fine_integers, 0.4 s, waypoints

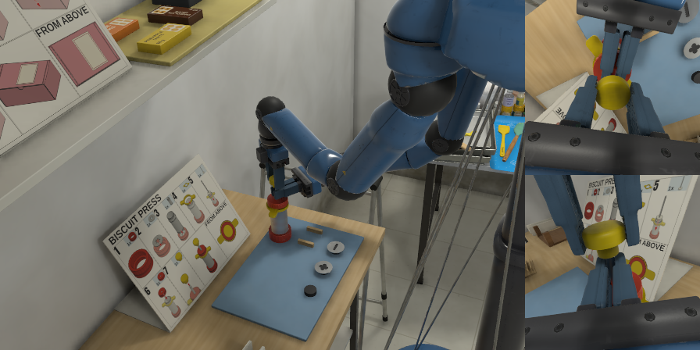R 543 0 176, 55 83 -7, 83 -56 0, 9. L 542 0 220, 0 0 -100, -83 55 0, 38. Base. Camera -199 1106 1165, 48 -67 -57, -84 -53 -8
54266,41,17612,-16924,-9051,-15808,905,54213,-28,21996,-14831,27656,-52,3824,0,0,0

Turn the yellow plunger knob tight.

54273,60,17573,-16924,-9056,-15792,41,54231,-26,21968,-406,31399,-74,3233,7,0,0
